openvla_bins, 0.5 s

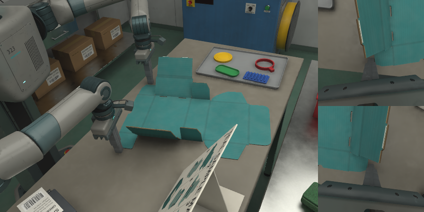R -139 146 975, 16 74 65, -24 67 -70, 0. L -38 -112 1271, 14 80 59, -25 60 -76, 0. Base. Camera 1580, -10 -77 -64

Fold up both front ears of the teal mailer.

129 113 121 128 128 128 0 126 119 115 128 128 128 0 128 128 128
